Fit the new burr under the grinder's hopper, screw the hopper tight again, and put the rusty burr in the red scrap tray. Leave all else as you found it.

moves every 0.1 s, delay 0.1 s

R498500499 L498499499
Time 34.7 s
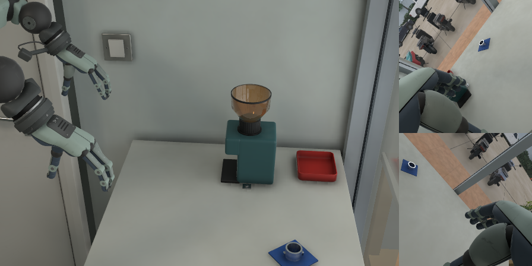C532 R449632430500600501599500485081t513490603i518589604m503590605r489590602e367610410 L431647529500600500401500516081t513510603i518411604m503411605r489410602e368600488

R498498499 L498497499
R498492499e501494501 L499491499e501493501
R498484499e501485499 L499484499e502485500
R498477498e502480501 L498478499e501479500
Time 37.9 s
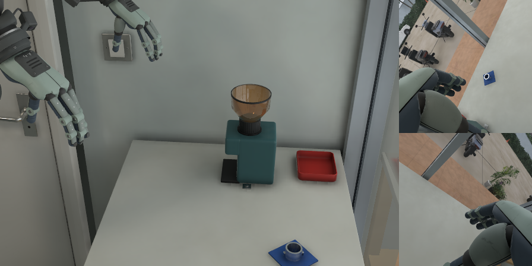C532 R446603420500600501585500447081t513490603i518589604m503590605r489590602e362580435 L469618519499600500416500554081t513510603i518411604m503411605r489410602e394570506

B502559420
B502557422
B502554426
B502550431
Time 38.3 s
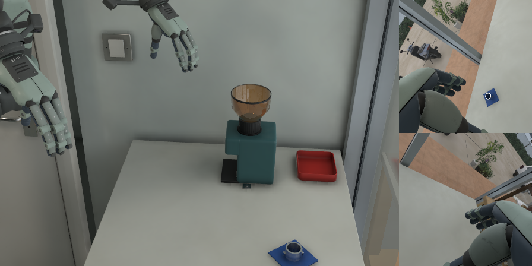C532 R443603416500600500572500431081t513490603i518589604m503590605r489590602e363580446 L485618508499600500429500570081t513510603i518411604m503411605r489410602e407570510

B501546438
B500540446
B500533455
L496498501 B500525465
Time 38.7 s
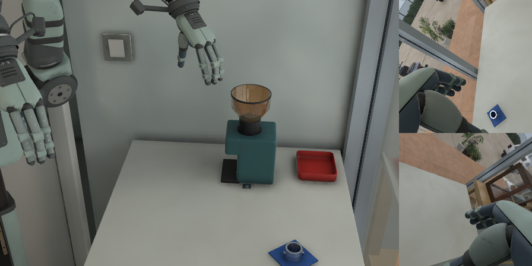C532 R439603413500600500558500418081t513490603i518589604m503590605r489590602e367580458 L498618495499600500443500582081t513510603i518411604m503411605r489410602e424570511

B500518476
B500510487
hold
hold
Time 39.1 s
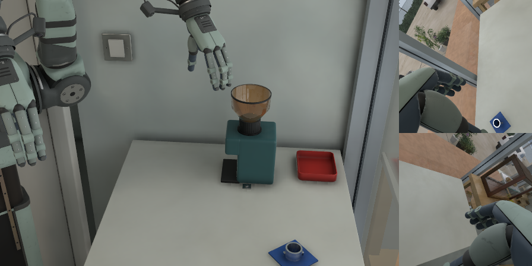C532 R438603412500600500554500416081t513490603i518589604m503590605r489590602e368580461 L501618491499600500447500585081t513510603i518411604m503411605r489410602e428570511

hold
hold
hold
hold
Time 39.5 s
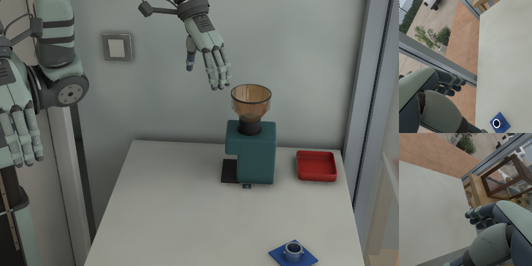C532 R438603412500600500554500416081t513490603i518589604m503590605r489590602e369580461 L500618491500600500447500585081t513510603i518411604m503411605r489410602e428570511

hold
hold
hold
hold
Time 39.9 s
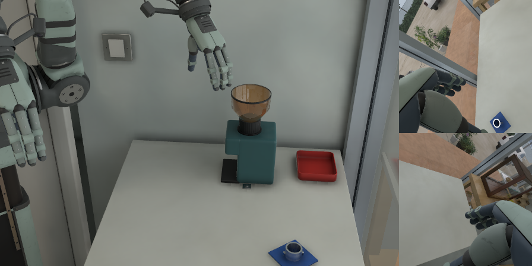C532 R438603412500600500554500416081t513490603i518589604m503590605r489590602e369580461 L501618491499600500447500585081t513510603i518411604m503411605r489410602e428570511

hold
Lt500503499i500496498m500498499
Lt500510495i500489494m500493496r500496498
Lt498515491i500483489m500485491r500492496
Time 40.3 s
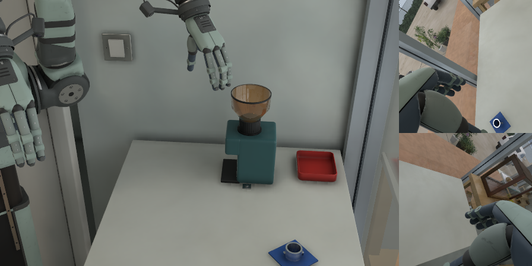C532 R438603412500600500554500416081t513490603i518589604m503590605r489590602e369580461 L501618491499600500447500585081t513511603i518410604m503410605r489410602e428570511

Lt500517487i500482487m500484489r500484490
Lt500512490i500487490m500489492r500483488
Lt500507493i500492492m500491493
Lt501503497i500496496
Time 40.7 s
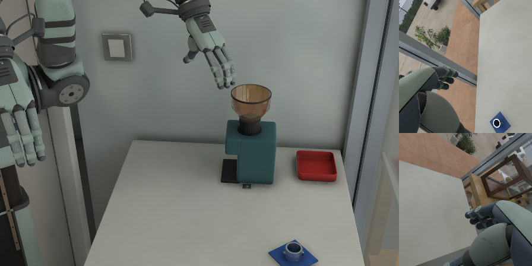C532 R438603412500600500554500416081t513490603i518589604m503590605r489590602e369580461 L501618491499600500447500585081t512529591i518393593m503394594r489393592e428570511

Lr500497497
L499499501
L502500504499498500500
L511503514498495500500
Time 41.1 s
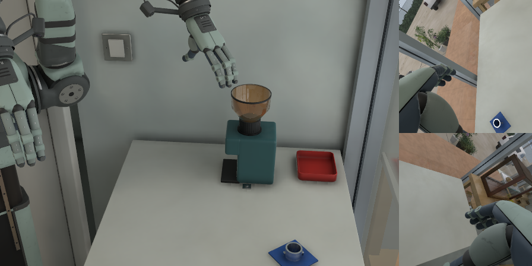C532 R438603412500600500554500416081t513490603i518589604m503590605r489590602e369580461 L501618491499600500446500584081t513531589i518390590m503389591r489389588e428570512

L524508528496490500500
L537515544494484500500e531503513
L544523561494479501500e539507516
L545531575495476501500e543510520
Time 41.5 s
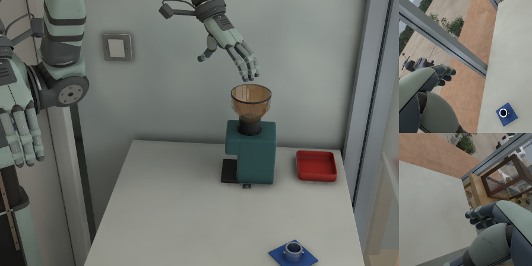C532 R438603412500600500554500416081t513490603i518589604m503590605r489590602e369580461 L516624508499600492429505571081t513531589i518390590m503389591r489389588e440571518

L541538587498474500500e544513524
L531543594501473500500e542517525
L519545595503474501500e539520525
L507543589505476502500e534520523
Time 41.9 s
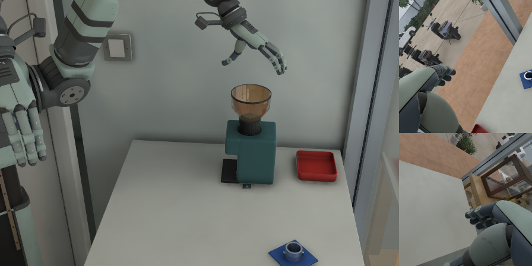C532 R438603412500600500554500416081t513490603i518589604m503590605r489590602e368580461 L531642546501600491408505539081t513531589i518390590m503389591r489389588e458578529

L499536577507480502500e527518519
L494527559507485501500e520515514
L494517537505491501500e513511509
L495507517e507506505
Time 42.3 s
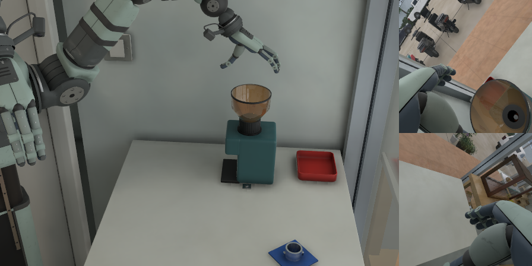C532 R438603412500600500554500416081t513490603i518589604m503590605r489590602e368580461 L531654572500600499402500518081t513531589i518390590m503389591r489389588e466584535

hold
hold
hold
hold
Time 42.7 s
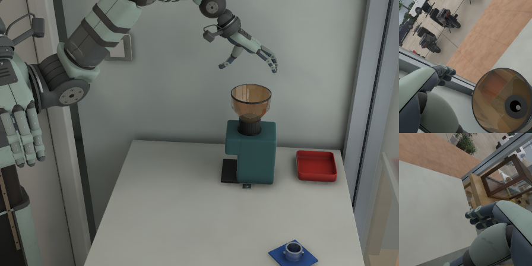C532 R438603412500600500554500416081t513490603i518589604m503590605r489590602e368580461 L531655573500600500401500517081t513531589i518390590m503389591r489389588e467584536

hold
hold
L497498500
hold
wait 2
